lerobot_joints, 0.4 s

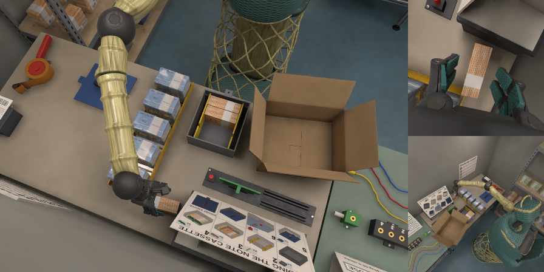R joints 87 17 76 50 112 71 -69, 984 -63 123, -4 26 -96, 99 12 0, 76. Torso joints 791. Base. Camera 1053 153 1207, -31 -14 -94, -37 93 -2
{"j1.pos": 86.8, "j2.pos": 17.2, "j3.pos": 76.3, "j4.pos": 49.7, "j5.pos": 112.0, "j6.pos": 70.9, "j7.pos": -69.1, "grip.pos": 68, "t1.pos": 791.3, "forward.pos": 0.0, "left.pos": 0.0, "turn_left.pos": 0.0}

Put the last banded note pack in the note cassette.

{"j1.pos": 85.7, "j2.pos": 16.3, "j3.pos": 76.2, "j4.pos": 48.1, "j5.pos": 111.5, "j6.pos": 69.9, "j7.pos": -69.9, "grip.pos": 68, "t1.pos": 791.2, "forward.pos": 0.2, "left.pos": 0.0, "turn_left.pos": 0.0}
